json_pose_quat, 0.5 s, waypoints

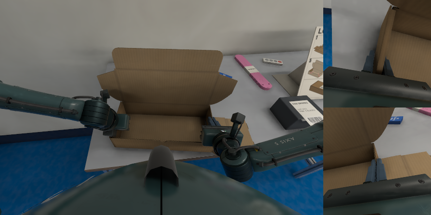R 413 -183 58, 90 -3 -43, -4 -100 -1, 2. L 414 158 18, 41 -3 -91, -5 -100 1, 16. Base. Head 0 50. Camera 103 -1 500, 65 0 -76, 0 -100 0
{"right": {"position": [0.413, -0.183, 0.058], "rotation": [0.006, 0.847, -0.019, 0.532], "gripper": 0.002}, "left": {"position": [0.414, 0.158, 0.018], "rotation": [0.010, 0.977, -0.025, 0.210], "gripper": 0.016}, "base": [0.000, 0.000, 0.000], "head": [-0.001, 0.872]}

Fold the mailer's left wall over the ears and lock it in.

{"right": {"position": [0.413, -0.183, 0.057], "rotation": [0.005, 0.849, -0.021, 0.527], "gripper": 0.000}, "left": {"position": [0.417, 0.163, 0.001], "rotation": [0.009, 0.973, -0.024, 0.228], "gripper": 0.006}}
